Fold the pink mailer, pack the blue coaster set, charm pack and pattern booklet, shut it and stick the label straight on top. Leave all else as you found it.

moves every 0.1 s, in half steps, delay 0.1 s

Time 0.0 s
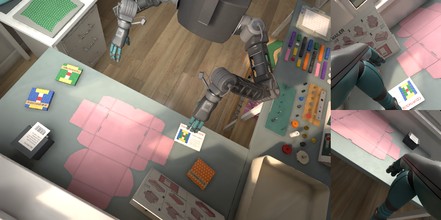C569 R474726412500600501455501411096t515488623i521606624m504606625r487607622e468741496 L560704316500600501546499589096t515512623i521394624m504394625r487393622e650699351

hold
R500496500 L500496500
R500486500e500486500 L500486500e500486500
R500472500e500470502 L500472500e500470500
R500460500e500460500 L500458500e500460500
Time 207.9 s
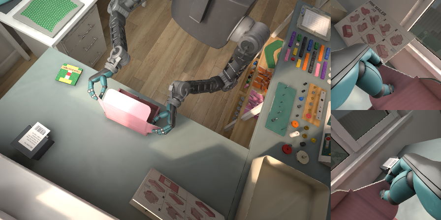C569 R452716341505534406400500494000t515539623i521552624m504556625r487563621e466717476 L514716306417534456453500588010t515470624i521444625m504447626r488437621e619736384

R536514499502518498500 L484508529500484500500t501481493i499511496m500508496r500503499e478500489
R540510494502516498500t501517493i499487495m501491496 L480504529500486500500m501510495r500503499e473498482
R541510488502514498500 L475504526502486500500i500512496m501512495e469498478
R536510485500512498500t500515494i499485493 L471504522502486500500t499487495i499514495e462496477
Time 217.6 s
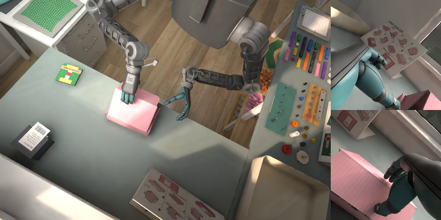C569 R491717346500600500471500404061t515509624i521585625m504585626r487586621e447689444 L538726331422528444444510582089t515504625i521400625m504401626r487404622e651727376

L511496480498522470500
L501504478498522470500r500498500
L494510473498522470500
L494514469498522470500
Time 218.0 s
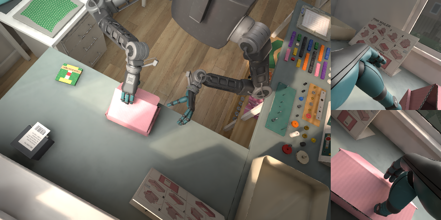C569 R491717346500600500471500404062t515509624i521585625m504585626r487586621e447689444 L541726327422545456463523590096t515509624i521398625m504397625r487397621e659719366

L493512467497522468500
L493506467496522468500e508460440
L493500467496522470500
L495496466498522470500
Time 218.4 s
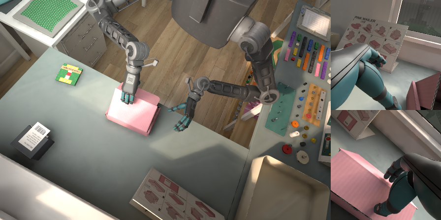C569 R491717346500600500471500404062t515508624i521585625m504585626r487586621e447689444 L539729321428561468485531594096t515509624i521398625m504397625r487397622e661712354

L495492466498522470500
L497486468498522470500
L498484474498520472500
L500488486497512482500
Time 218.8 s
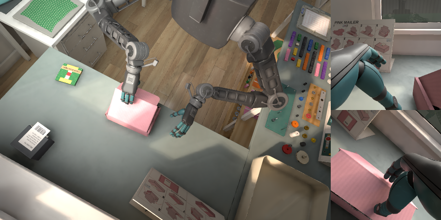C569 R491717346500600500471500404062t515508624i521585625m504585626r487586621e447689444 L539728314439576478508534594096t515509624i521398625m504397625r487397622e662703343

L499496496499504494500
hold
hold
L499490490498510488500
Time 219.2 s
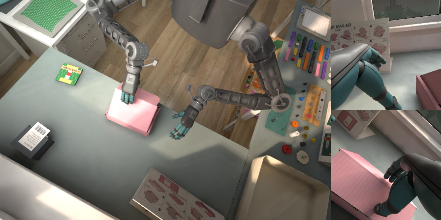C569 R491717346500600500471500404062t515508624i521585625m504585626r487586621e447689444 L539727312444580481516534593096t515509624i521398625m504397625r487397622e662699340

L500480484498518474500
L501474482497522468500
L503474490498522470500
Rt500501500 L505476495498522470500
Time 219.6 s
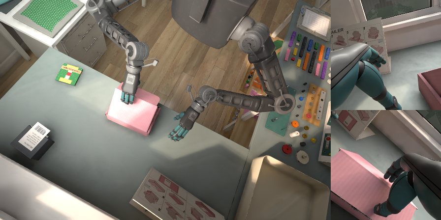C569 R491717346500600500471500404063t515507624i521585625m504585626r487586621e447689444 L539724310455588485531531590096t515509624i521398625m504397625r487397622e661694334

L506476497496522470500
L506476501496522470500
Rt500501500 L507478503497522468500
L502482498497522468500
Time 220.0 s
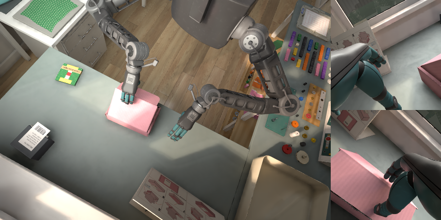C569 R491717346500600500471500404063t515508624i521585625m504585626r487586621e447689444 L541719309473596489552525582096t515509624i521398625m504397625r487397622e659688329

Rt501502500 L490488487498522472500
L468494476500528484500
L449498467499532496500
L438500464500534502500
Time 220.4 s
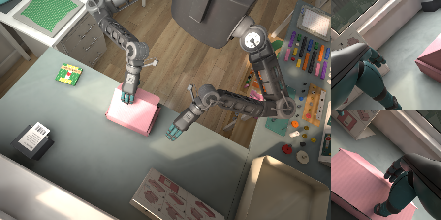C569 R491717346500600500471500404062t515508624i521585625m504585626r487586621e447689444 L539716307490599491570514570096t515509624i521398625m504397625r487397622e652687325

L435502467501534504500
L434504473501534504500
L433504481501536504500
L430506490501536504500
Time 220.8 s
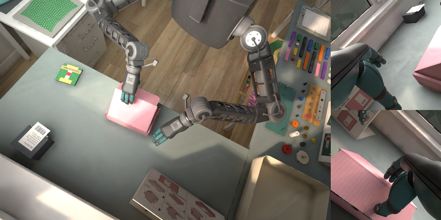C569 R491717346500600500471500404062t515508624i521585625m504585626r487586621e447689444 L525717300486599494586515550096t515509624i521398625m504397625r487397622e642691321

L429510498501534504500
L430514506501534504500
L433518510501534504500
Rt500502500 L435522511501534504500
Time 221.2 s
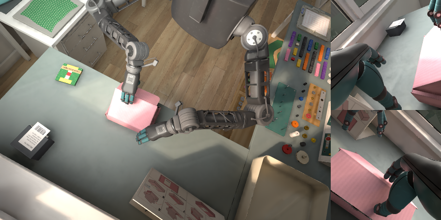C569 R491717346500600500472500404062t515508624i521585625m504585626r487586621e447689444 L509719300483598500595517525096t515509624i521398625m504397625r487397622e629694319

L437528515501534504500
L440534517501536504500
L444542518501536504500
L454550517500534502500
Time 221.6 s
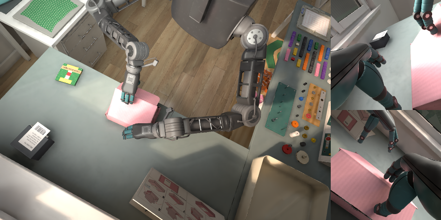C569 R491717346500600500472500404062t515508624i521585625m504585626r487586621e447689444 L495724303481598505598519499096t515509624i521398625m504397625r487397622e615696319

L462558518500534502500
L472564516501534504500
L480564515501532504500
L489550510500520502500
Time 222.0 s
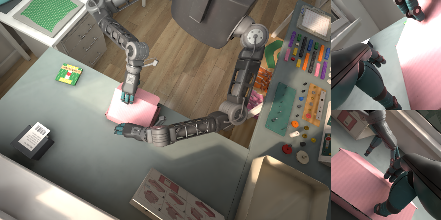C569 R491717346500600500471500404062t515508624i521585625m504585626r487586621e447689444 L487737307481597511594522474096t515509624i521398625m504397625r487397622e602700322

L495534507
L498518502
hold
hold
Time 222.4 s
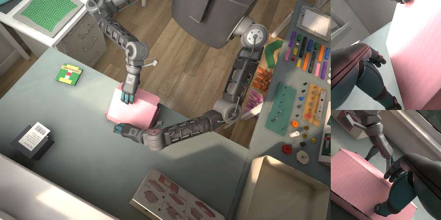C569 R491717346500600500471500404062t515508624i521585625m504585626r487586621e447689444 L485745309481597513591523466096t515509624i521398625m504397625r487397622e598702325

hold
R510506497490498503500 L519504507
R517512492481496507500 L532508514
R515518494475496508500 L531508518e536504495
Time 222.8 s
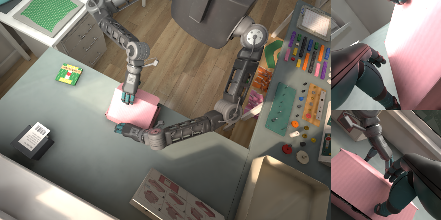C569 R492717345498600495473495404062t514508624i521585625m504585626r487586621e447689444 L487745310481597513591523466096t515509624i521398625m504397625r487397622e600702325

R505520495471498508500t502501501 L515504518
R497520496467500509500 L504500512
R498522498467500509500e502522542
R499524496471500506500t502503500
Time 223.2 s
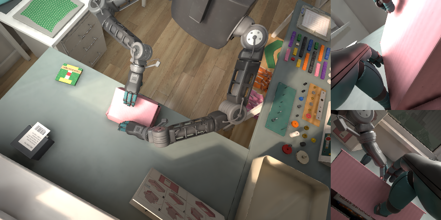C569 R493721343493596474475473407063t514507625i521585625m504585626r487586621e448694451 L490746312481597513591523466096t513509624i520398625m504397625r487397622e605703324

R497522494477500505500 Lt502499500i501499500
R497518494480500505500t502504500 Lt503499501
R497514494484500504500
R500518500490500503500t501504500
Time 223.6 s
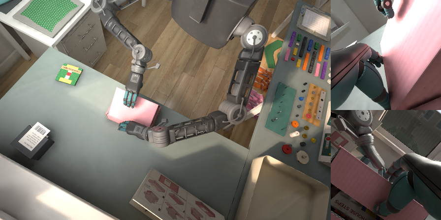C569 R492724342489590459476457413063t516507625i521585625m504585626r487586621e449698457 L490746313481597513591523466095t514508624i520398625m504397625r487397622e605703324

R503524504498500500500 Li502500500
R503524504510500497500 Lt503501500
R502522502520500495500t500503500
R502522502525500494500i500499500
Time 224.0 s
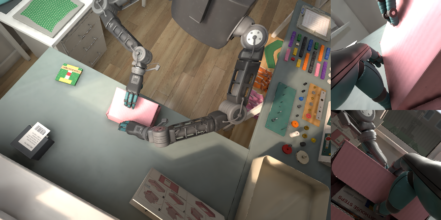C569 R493728343490591461476460412062t516509624i521587625m504586625r487586621e450700458 L490746313481597513591523466096t515509624i521398625m504397625r487397622e605703324

R503524506527500492500
R503520506525500492500t499503500i500497500
R500516502523500495500t499505500r500496500e498486472
R500514502523500495500t499510500i500497501m500497500e498484472 Lt501499500
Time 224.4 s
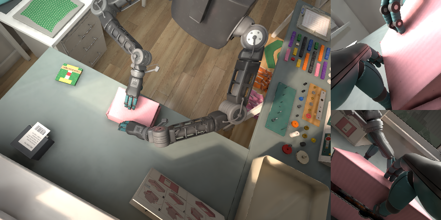C569 R494732344494597477475476406065t516507624i521586625m504587625r487586622e450698454 L490746312481597513591523466096t516509624i521398625m504397625r487397622e605703324

R500514502523500493500
R503514504523500493500i500499500
R503514504522500495500i500497500
R503514504516500496500t500511499i500496500m500496500
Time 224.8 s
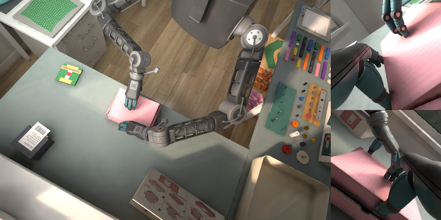C569 R494733345498600491474490404065t516507625i521586625m504588625r487582622e449695449 L490746312481597513591523466095t516508624i521398625m504397625r487397622e605703324

Rt500512499i500495500 Lt501500499i501500500
R501512504508500499500t500514499i500494500m500495500 Lt501499500
Rt500515499i500493500 Lt501498500i501501500
Rt500517499m500494500 Lt500497501
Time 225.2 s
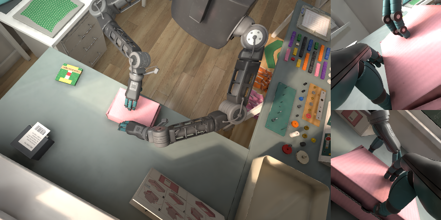C569 R494733345498600493474493404066t516507624i520587625m504588625r488582622e449695447 L490746312481597513591523466094t516507624i521399625m504397625r487397622e605703324

Ri500492500 Lt501500500i501499499m500498500r500498500
R503514506510502497500t500511500i500496500m500497500r500503500 Lt501501500i500499500
R503516508514502496500t499499501i501504501m500504501r500510500
R503516510518502495500t499491500i501509500m500507501r500514500 Li500501501
R503514510518502495500t499491500i501509500m500507501
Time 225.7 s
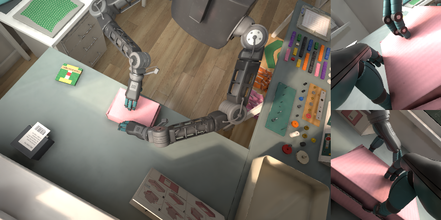C569 R494733345499600496473496404069t516506625i520588625m504590625r487586622e450695447 L490746313481597513591523466094t516506624i521399625m504396625r487395622e605703324

R503508508514502496500t500492499m500506500 Li501503500
R503506508514502496500t500497499i500502500m500505500 Lt500501499i501502500
R503508508514502496500m500504500
R503510506514502496500i500499500 Lt500500499
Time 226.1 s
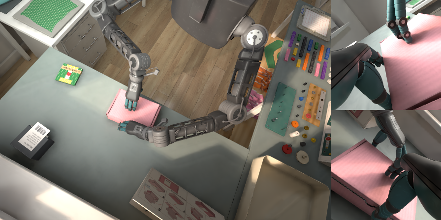C569 R495735347502600505472505404085t515497624i521597625m504597625r487596622e450695444 L490746313481597513591523466093t516507624i521402626m504396625r487395622e605703324

R503510504514502496500 Lt499502501i501500500
R502510502512500496500m500499501 Lt499504500
R502508500508500499500m500497501 Lt499505499i500499500
Lt500498500i500498500m500501500
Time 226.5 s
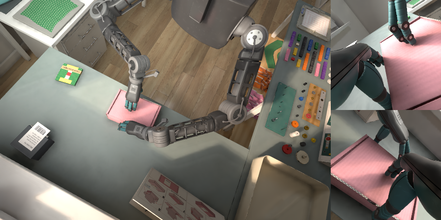C569 R495736348504599512471513405086t515497624i521596625m504600625r487596622e451694442 L490746313481597513591523466096t515510624i521402626m504396625r487395622e605703324

Rm500497501 Lt500493502m500502500
Lt500495502i500498500m500501500
Rm501497501 Lt500499501i500498500
Rm501496501 Li500498499
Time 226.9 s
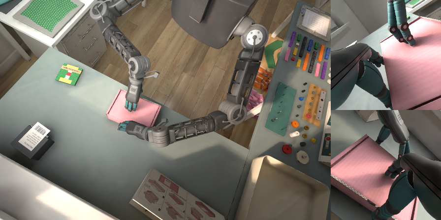C569 R495736347504599513471513405085t515497624i521596625m504599625r487596622e451694441 L490746313481597513591523466093t515506625i521399626m504397625r487395622e605703324

Lt500503499m500499500
R503508506504500497500 Lt500504499i501496499m500498500
Rm500495501 L502502502i501494498
Li501493498
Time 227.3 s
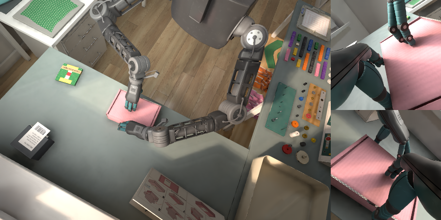C569 R495736347504599513471513405085t515497624i521596625m504598625r487596622e451694441 L490746313481597513591523466096t515509624i520400626m504396625r487395622e605703324

L503502504i501495498
Rm501494501 Li501495498
hold
hold
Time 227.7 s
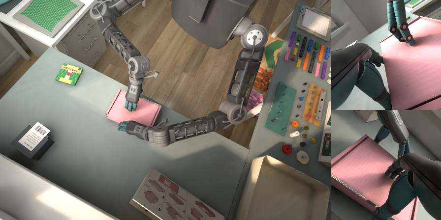C569 R495736347504599513471514405084t515497624i521596625m504596625r487596622e451694441 L490746313481597513591523466096t515511623i521396625m504395625r487395622e606703324

R503482506 L504486497
R499456508 L507468493
R476448516m500501500 L512436484
R450458529m499503500 L517412479498498500500t500496501i500504500m500506500r500506500
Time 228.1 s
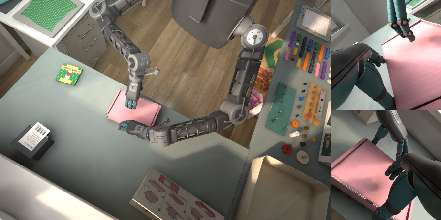C569 R495730349505599514471515405082t515497624i521596625m505593626r487596622e450693441 L492741312481597513591523466096t515511623i521396625m504395625r487395622e606702324

R441462537m499503499e469468551 L538420481497486496500t500490501i500511501m500512500r500512500
R441464539 L558440484499474494500t500487501i500510500m500512500r500512500
R443464536m500501500 L573454486499468494500t500489500i500507499m500512500r500512500
R439468537500500500500t500508500i500494500m500494500r500494500 L577460489499466494500t500490500i500508499m500512500r500512500
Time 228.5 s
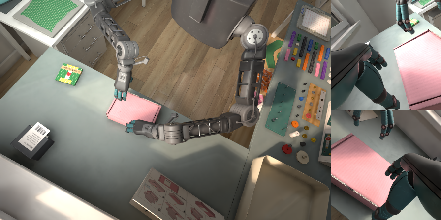C569 R482722356505599514471515406084t515497624i521596625m504596625r487596622e444687451 L501725307482598509596520479077t515499625i521408626m504407625r487407622e616696319

R425480541496504503500t500514500i500488500m500488500r500488500 L578466491499468494500t500490500i500511500m500512500r500512500
R414494547492508503500t500513500i500489500m500488500r500488500 L580472495499468494500t500489500i500511500m500512500r500512500
R410500551490508503500t500513500i500489500m500488500r500488500 L583476498497466494500t500490500i500512500m500511500r500506500
R411500553491508505500t500512500i500488500m500488500r500488500 L583480502497466492500t500491500i500505500m500505500r500505500
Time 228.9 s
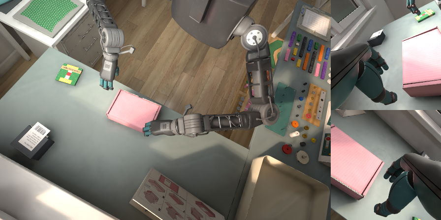C569 R465718365504599510467511406059t515510624i521584626m504584625r487584622e441682466 L519718305484599503599515503050t515487625i521420626m504423625r487423622e635691319

R411500557491510505500t500510500i500489500m500489500r500489500 L584484506499468492500t500498500i500506500m500503500r500504500
R413500559490510503500t500504500i500497500m500498500r500495500 L582484507499468494500t500497500r500503500
R416498562490508503500i500497500m500497500r500497500 L584488510499466494500t500497499m500502499
R418494566489508506500t500501500i500497500 L582492507499466492500t501489498i500506499m500503499
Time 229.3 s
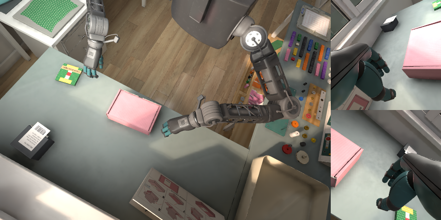C569 R446718378501600503461503408038t515520624i521574626m504574625r488573622e441675487 L537714306489599498595511528039t515481625i521427626m504427625r487427622e653682323

R418490566489510506500t501511498i500491498m500495499 L565496477499470494500t500499500i500500499m501500500
R426488561490508503500t500504499i500497499m500499499 L547498445501474496500i500499500m500499501
R453490537494504503500t500499500i500502500m500501500 L541498430504476497500
L542502429502476498500
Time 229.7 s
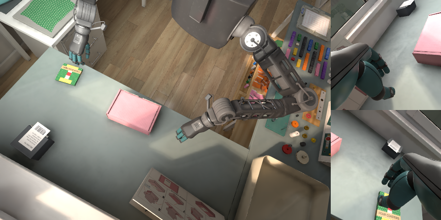C569 R429716391498600495456494411028t515526623i521568624m504570625r488572622e446663505 L550713299493600497587508548035t515478624i521428625m504428625r487427622e665671327

Rt500497501 L549508434501476496500
L546514443501476496500
L527510466
L510504488500496500500
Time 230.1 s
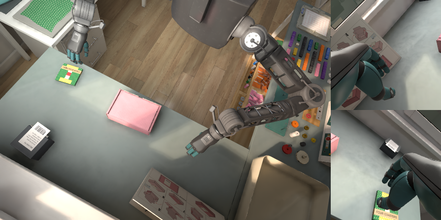C569 R429716391497600495455494411034t515522624i521571625m504572625r488572622e447661506 L560716286496600497578505563036t515479625i521428625m504428626r487427622e668666329

hold
hold
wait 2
L498500500
L496500501
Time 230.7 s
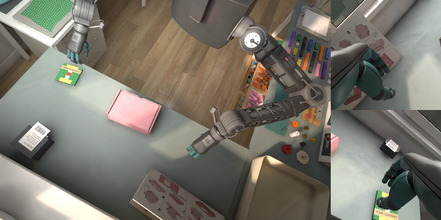C569 R429716391497600495455494411034t515522624i521571625m504572625r488572622e447661506 L561716285496600497577505563036t515479625i521428625m504428626r487427622e669665329

hold
hold
hold
B504501505
B515503518
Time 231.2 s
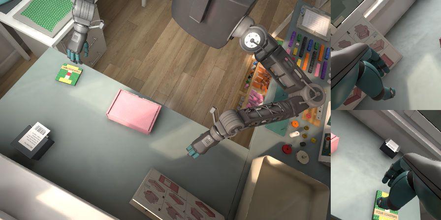C569 R429716391497600495455494411034t515522624i521571625m504572625r488572622e447661506 L560716285496600497577505563036t515479625i521428625m504428626r487427622e669666329

B528505531
R497498492 B532506535
B524504526
hold
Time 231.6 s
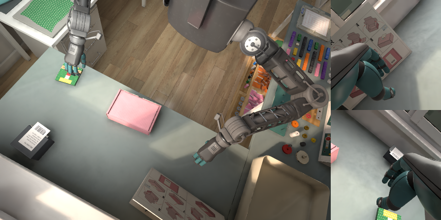C569 R428715371498600494462494408034t515522624i521571625m504572625r488572622e437661488 L567715276496600496572505569036t515479625i521428625m504428626r487427622e672666328

hold
hold
hold
hold
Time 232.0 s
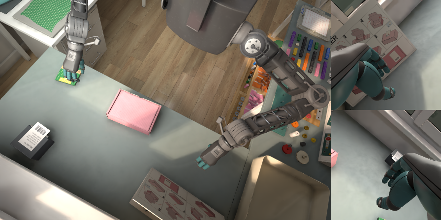C569 R428716368498600495464494407034t515522624i521571625m504572625r488572622e435661483 L569716275496600497571505570036t515479625i521428625m504428626r487427622e673666328

hold
hold
hold
R487506480487502506500
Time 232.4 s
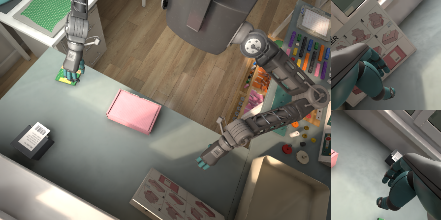C569 R428716367498600495464494407034t515522624i521571625m504572625r488572622e435661483 L569716274496600497571505570036t515479625i521428625m504428626r487427622e673666328

R472510462474506514500
R469514456468508517500
R469514456468508517500
R469516456468506517500
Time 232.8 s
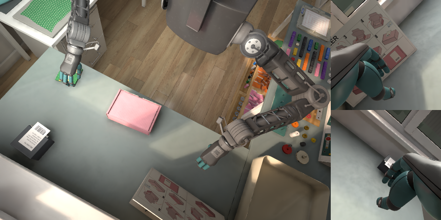C569 R423718360490597479462477410034t515522624i521571625m504572625r488572622e435664482 L569716274496600497571505570036t515479625i521428625m504428626r487427622e673666328

R471518456468506517500
R471520456468508517500
R469520456468508517500
R469522456468506517500
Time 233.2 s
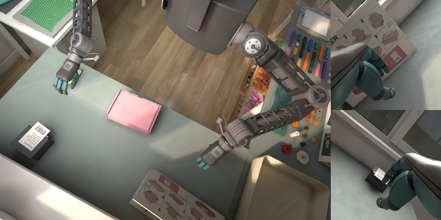C569 R416721349477588458462452421034t515522624i521571625m504572625r488572622e435672478 L569716274496600497571505570036t515479625i521428625m504428626r487427622e673666328

R471524456468506519500
R472528458468508519500
R472528458468508517500e546606465
R472530462468506517500e555606460
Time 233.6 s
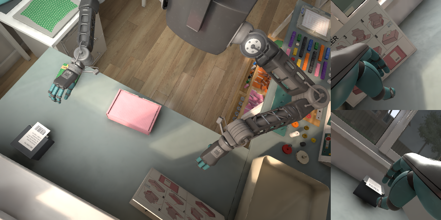C569 R410726339464572441466431437034t515522624i521571625m504572625r488572622e439690472 L569716274496600497571505570036t515479625i521428625m504428626r487427622e673666328

R473532465470508516500e556594456
R475536465476508514500e549574447
R477538463478506513500e536550438
R481532468485502510500e519526449
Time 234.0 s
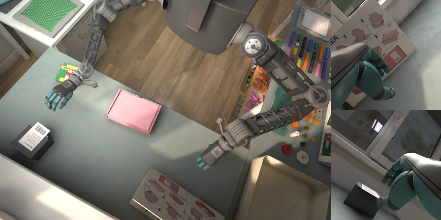C569 R403732331454554429471416455034t515522624i521571625m504572625r488572622e450710462 L569716274496600497571505570036t515479625i521428625m504428626r487427622e673666328

R489522477
R492510489498500500500
hold
hold
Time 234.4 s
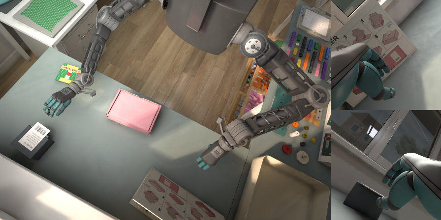C569 R400737325452547426474412461034t515522624i521571625m504572625r488572622e453713454 L569716274496600497571505570036t515479625i521428625m504428626r487427622e673666328

hold
hold
hold
R512504531
R523508559500498500500
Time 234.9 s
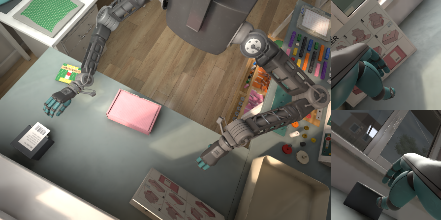C569 R401737326452547426474412461034t515522624i521571625m504572625r488572622e453713454 L569716274496600497571505570036t515479625i521428625m504428626r487427622e673666328

R528512573500496500500
R523510561500494500500
R505506522500492500500
R487502482500492502500t500505500i500496500m500495500r500495500
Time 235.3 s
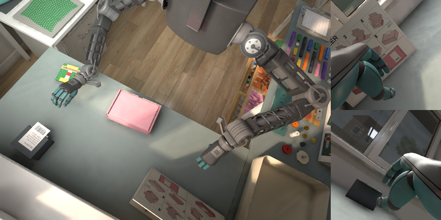C569 R406740340454547425475412460034t515522624i521571625m504572625r488572622e452710468 L569716274496600497571505570036t515479625i521428625m504428626r487427622e673666328

R481500468
R489502477t500505500i500496500m500495500r500495500
R495502491t500504500i500496500m500495500r500495500
Rt500504500i500496500m500495500r500495500
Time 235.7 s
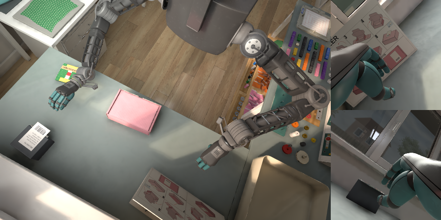C569 R403740334456547423477412459024t515528624i521567625m504566625r488566622e451710464 L569716274496600497571505570036t515479625i521428625m504428626r487427622e673666328

Rt500504500i500496500m500495500r500495500
Rt500504500i500496500m500495500r500495500
Rt500504500i500496500m500495500r500495500
Rt500504500i500496500m500495500r500495500
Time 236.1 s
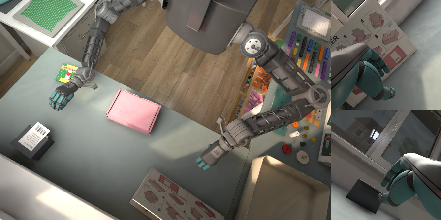C569 R403740334456547424477412459013t515532624i521562625m504560625r487560622e451710463 L569716274496600497571505570036t515479625i521428625m504428626r487427622e673666328

Rt500504500i500496500m500495500r500495500
Rt499504500i500495500m500495500r500495500
Rt499504500i500495500m500495500r500495500
Rt500504500i500495500m500496500
